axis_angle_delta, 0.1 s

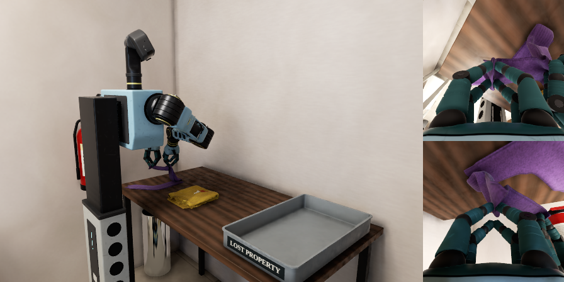R 372 260 131, 14 45 -88, -96 29 0, 0, tips 18 -6 132, 19 11 132, -19 6 132, -19 -5 132. L 296 328 123, 0 0 -100, 63 -77 -1, 0, tips 18 9 132, 19 -8 132, -19 -10 132, -19 6 132. Base. Camera -481 -1141 562, 63 76 -18, 77 -64 0

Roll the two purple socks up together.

right position: -2.0 0.0 -2.1; rotation: -0.32 0.83 0.45 0.1; gripper: 0.0; thumb: 0.0 1.0 -0.4; index: 0.0 -1.6 -0.7; middle: 0.0 -1.5 -0.7; ring: 0.0 1.4 -0.7
left position: -2.0 0.0 -2.0; thumb: 0.0 -1.9 -1.0; index: 0.0 2.8 -1.6; middle: 0.0 2.9 -1.6; ring: 0.0 -2.6 -1.6
base: 0.0 0.0 0.0
